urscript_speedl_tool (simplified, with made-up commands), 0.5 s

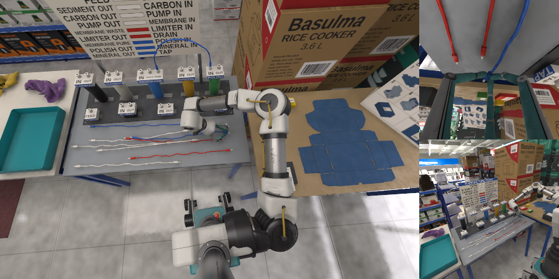R 88 917 398, 61 78 15, 14 -30 95, 5, tips 0 -12 197, 3 7 196, -4 6 196. Base. Camera 1736, 0 93 36, 100 0 0

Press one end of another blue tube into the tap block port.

speedl(in_tool([0.012, 0.066, -0.032, -0.24, 0.19, 0.66]), a=5)
rq_move(176)
set_thumb([0.000, 0.000, 0.000])
set_index([0.000, 0.000, 0.000])
set_middle([0.000, 0.000, 0.000])
set_base([0.000, 0.000, 0.000])
